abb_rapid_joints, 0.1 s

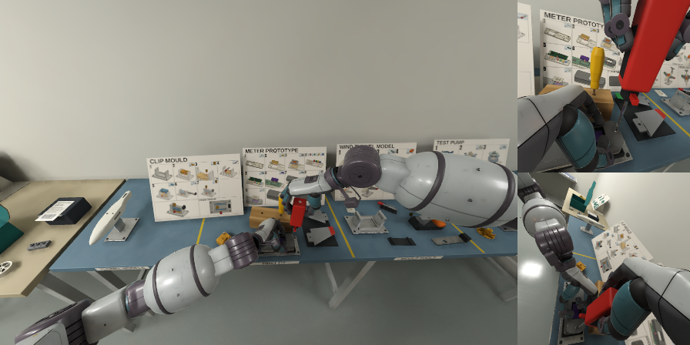R joints 80 67 -76 129 80 -52 1, 513 -150 225, 3 2 -100, 49 87 4, 36, tips 12 30 152, 30 83 154, 7 89 155. L joints 39 33 -65 120 11 -55 91, 518 -122 47, 2 -65 -76, -100 0 -3, 11, tips 24 -36 133, 26 -81 135, 9 -54 93. Torso joints 555. Base. Camera 132 -3 689, 79 -3 -61, -4 -100 0
T_ROB_R: MoveAbsJ [80.0,66.7,-76.3,129.0,79.9,-52.1,0.6], vmax, fine, tool0;
T_ROB_R: g_MoveTo 35.6;
T_ROB_R: Set_thumb [12.2,29.6,152.1];
T_ROB_R: Set_index [29.9,82.6,153.9];
T_ROB_R: Set_middle [6.6,88.5,154.7];
T_ROB_L: MoveAbsJ [39.0,32.9,-64.7,120.2,10.6,-54.8,91.2], vmax, fine, tool0;
T_ROB_L: g_MoveTo 11.3;
T_ROB_L: Set_thumb [24.2,-35.8,133.0];
T_ROB_L: Set_index [26.2,-81.0,135.3];
T_ROB_L: Set_middle [8.7,-54.1,92.8];
Set_torso [554.7];
Set_base [0.0,0.0,0.0];

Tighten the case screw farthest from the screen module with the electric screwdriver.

T_ROB_R: MoveAbsJ [79.9,66.8,-76.4,128.9,79.0,-52.2,1.6], vmax, fine, tool0;
T_ROB_R: g_MoveTo 21.0;
T_ROB_R: Set_thumb [28.2,63.6,142.1];
T_ROB_R: Set_index [29.7,64.8,148.4];
T_ROB_R: Set_middle [6.6,71.5,149.7];
T_ROB_L: MoveAbsJ [38.8,32.9,-64.7,119.9,10.0,-54.5,91.2], vmax, fine, tool0;
T_ROB_L: g_MoveTo 15.8;
T_ROB_L: Set_thumb [19.5,-31.1,135.0];
T_ROB_L: Set_index [26.1,-81.2,135.4];
T_ROB_L: Set_middle [8.0,-53.9,92.8];
